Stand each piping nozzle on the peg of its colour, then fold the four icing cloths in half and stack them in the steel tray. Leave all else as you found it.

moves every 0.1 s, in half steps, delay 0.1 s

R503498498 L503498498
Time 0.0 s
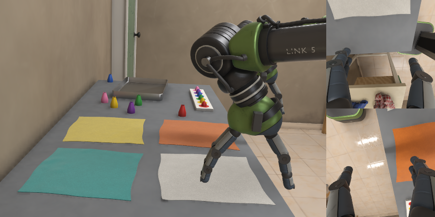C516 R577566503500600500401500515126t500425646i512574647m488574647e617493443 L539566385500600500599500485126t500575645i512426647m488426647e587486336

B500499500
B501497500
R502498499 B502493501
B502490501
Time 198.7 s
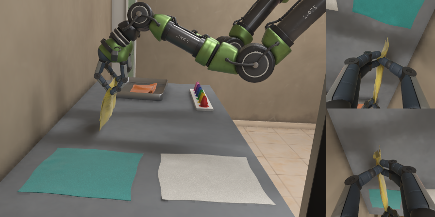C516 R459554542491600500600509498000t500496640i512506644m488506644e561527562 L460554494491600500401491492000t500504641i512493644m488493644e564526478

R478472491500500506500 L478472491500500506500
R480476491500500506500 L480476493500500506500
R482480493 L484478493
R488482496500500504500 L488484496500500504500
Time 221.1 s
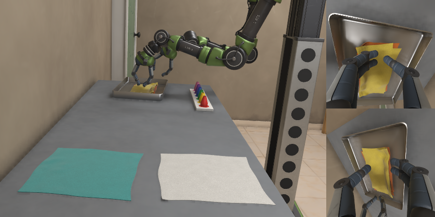C516 R496572689458591504590542487044t500469646i512530647m488530647e616545710 L476580640492600501400492501012t500515646i512486646m488486646e580540613

L478532500499500486500
L486532499
L492530499
L498524498
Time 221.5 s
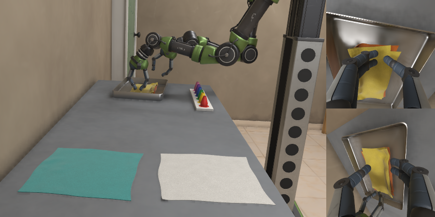C516 R496572689458591504590542487044t500469646i512530647m488530647e616545710 L472585640500600500400500501012t500515646i512486646m488486646e572536615

L500516500
L502508500
L502504500500500500500
hold
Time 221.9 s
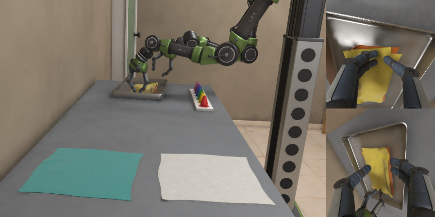C516 R496572689458591504590542487044t500469646i512530647m488530647e616545710 L472588640500600500400500501012t500515646i512486646m488486646e572536615

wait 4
L502500500
hold
L502502500
L502502500
L502502500
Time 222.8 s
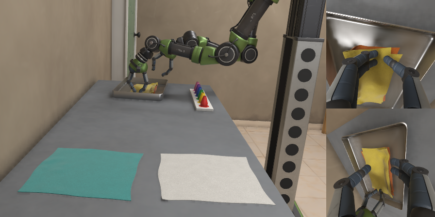C516 R496572689458591504590542487044t500469646i512530647m488530647e616545710 L472588640500600500400500501012t500515646i512486646m488486646e572536615

L502502500
L502502500
L502502500
L502502500
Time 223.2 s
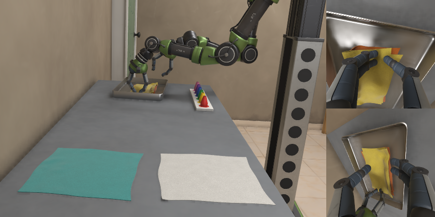C516 R496572689458591504590542487044t500469646i512530647m488530647e616545710 L472589640501600500400501501012t500515646i512486646m488486646e572536615

L500502500
L498502500
L496502502
L494502505t500501500
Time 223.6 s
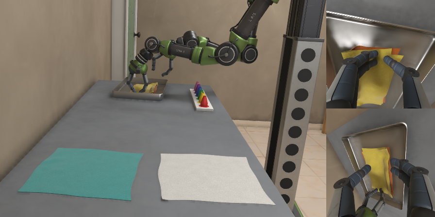C516 R496572689458591504590542487044t500469646i512530647m488530647e616545710 L471590640500600500400500501012t500515646i512486646m488486646e572536615

L492502505
L492502505
L492500505
L492500505
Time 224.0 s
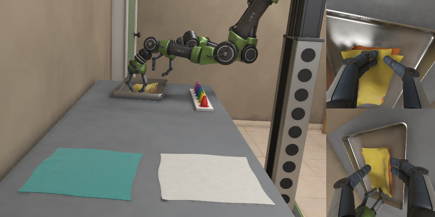C516 R496572689458591504590542487044t500469646i512530647m488530647e616545710 L470590641500600500400500501012t500515645i512486646m488486646e570535615

L494502505i500499500m500499500
L496502502
L498500502t500502500
Lt500502501i500499501
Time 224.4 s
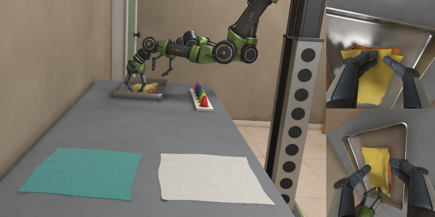C516 R496572689458591504590542487044t500469646i512530647m488530647e616545710 L469590641500600500400500501012t500515645i512486646m488486646e569534616

hold
Lt500502501
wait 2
R500494500 L502498500t500503501
R496492500 L502492500
R486488503 L502484500
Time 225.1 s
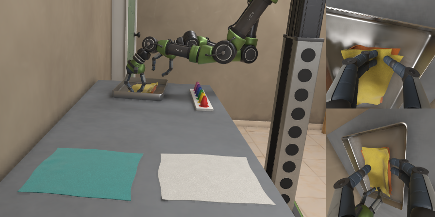C516 R496572689458591504590542487044t500469646i512530647m488530647e616545710 L469590641500600500400500501012t500515645i512486647m488485646e569534616

R475488506 L502474500
R463488510500500496500 L502466500t500499500
R455490510499500490500t500505500i500495500m500496500 L502460500t500503499i500496499m500496500
R449492513498500484500t500506500m500495500 L500456500t500506499i500493499m500493500
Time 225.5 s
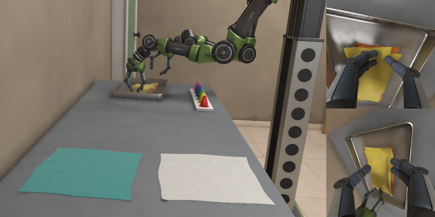C516 R492570690458591503590542487044t500469646i512530647m488530647e613545709 L469587641500600500400500501015t500517646i512485647m488485646e569534616

R447494513498500480500i500494500m500495500 L498454502
R445494513498502476500t500504500i500495500m500495500 L496452504i500496500
R445494513498502476500t500503499i500497499m500498499 L493454507
R445496513498502476500t500509497i500494498m500494498 L487456509500502500500
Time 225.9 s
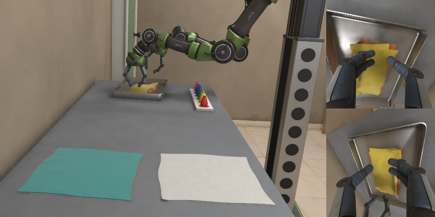C516 R484569692468595503594532486032t500475646i512524647m488525647e601543707 L468580642500600500400500501027t500523645i512479646m488479646e568534616

R445496513498502476500t500503499i500498499m500498499 L483460512
R443498514498502476500t500505498i500496499m500496499 L477464516
R443496514498502478500t500496501i500502501m500501501 L474470519
R445496513498500478500 L470476521
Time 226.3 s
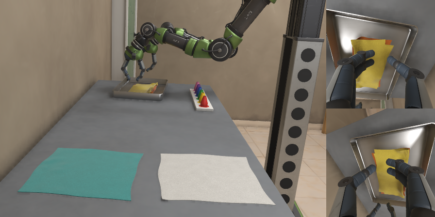C516 R475569694481598502597519485023t500481644i512520645m488521645e586538706 L465573643500600500400500502028t500523645i512479646m488478646e564531617

R447496513498500478500t500496502i500502501 L468482523
R453496513498500480500 L470486521
R459496510498502482500 L474490519
R469496507499502486500 L479492514
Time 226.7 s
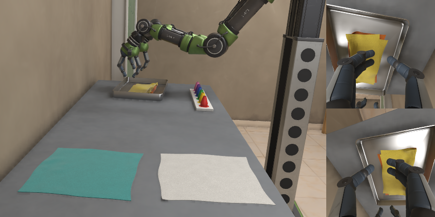C516 R466569696494600501599506484028t500477645i512522646m488522646e572530705 L460570647501600500400501502028t500523645i512479646m488478646e559527620

R478496504 L487494509
R490498503500500496500
L498498502
hold
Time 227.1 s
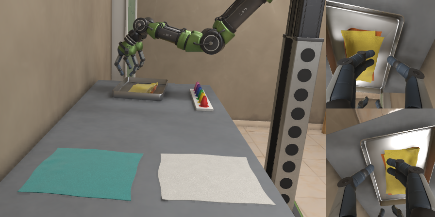C516 R462569697500600500599500483028t500477646i512522646m488522646e565525705 L457569649501600500400501502028t500523645i512479646m488478646e556525621

hold
L502498500
hold
R502498500 B500501500
B500505500
B499510500
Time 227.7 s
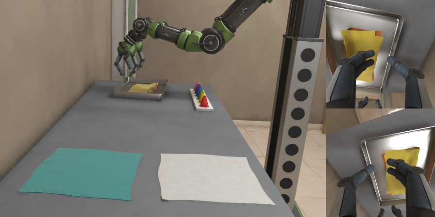C516 R462569697500600500599500484028t500477646i512522646m488522646e564525705 L457569649500600500400500502028t500523645i512479646m488478646e556525621

B498515500
B498520501
B498526501
B497531501
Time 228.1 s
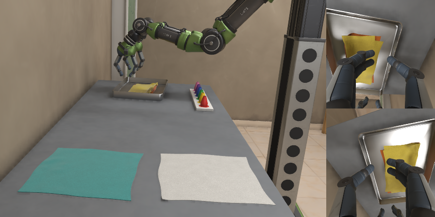C516 R462569692500600500599500484028t500477646i512522646m488522646e564525699 L457569643500600500400500502028t500523645i512479646m488478646e556525615

B497536501
B496540502
B496545502
B495549502
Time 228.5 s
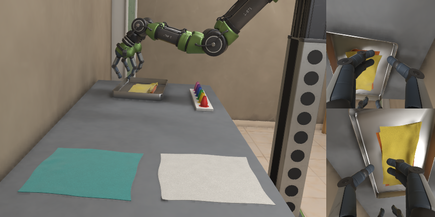C516 R461569676500600500599500484028t500477646i512522646m488522646e564525684 L457569628500600500400500502028t500523645i512479646m488478646e556525600

B495553502
B495556502
B495560502
B495563502
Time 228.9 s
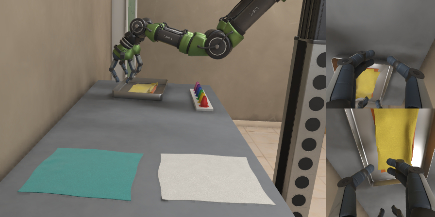C516 R461569653500600500599500485028t500477646i512522646m488522646e564525662 L457569605500600500400500501028t500523645i512479646m488478646e556525578

B494566502
B493568503
B493571503
B493572503
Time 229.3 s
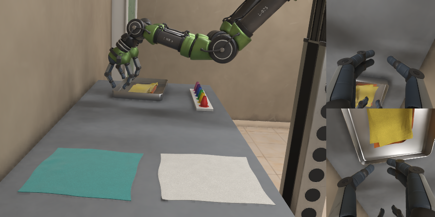C516 R461569624500600500599500485028t500477646i512522646m488522646e564525634 L457570576501600500400501500028t500523645i512479646m488478646e557525550

R502498498 B493574502
B493575503
B493575503
B493575503
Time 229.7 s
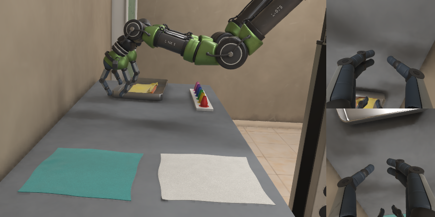C516 R461569592500600500599500486028t500477646i512522646m488522646e564525602 L458569543500600500400500500028t500523645i512479646m488478646e557525518

B493575502
B494575502
B493574503
B493573503
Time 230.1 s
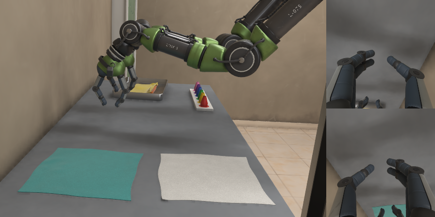C516 R462569558500600500599500487028t500477646i512522646m488522646e564525569 L458569510500600500400500499028t500523645i512479646m488478646e558525486

B493571503
B494569502
B494567502
B494564502
